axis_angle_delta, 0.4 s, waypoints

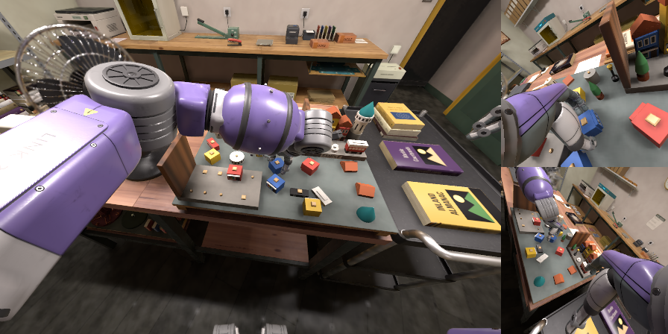R 329 -430 283, 0 0 -100, 88 48 0, 96, tips 15 -12 123, 21 106 124, 4 106 125, -13 107 122. L 502 -85 72, 0 0 -100, -89 -46 0, 52, tips 15 -13 124, 24 -81 125, 7 -81 125, -10 -40 66. Base. Head 0 49. Camera 141 0 466, 66 0 -75, 0 -100 0

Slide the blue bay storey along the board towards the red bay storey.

right position: 0.0 0.0 0.0; thumb: 0.0 0.0 0.0; index: 0.0 0.0 0.0; ring: 0.0 0.0 0.0
left position: 0.0 0.0 -0.7; rotation: -0.29 -0.95 0.07 0.2; gripper: 4.0; thumb: 0.0 -0.6 0.0; index: 0.0 0.8 0.0; middle: 0.0 0.8 0.0; ring: 0.0 0.0 0.0
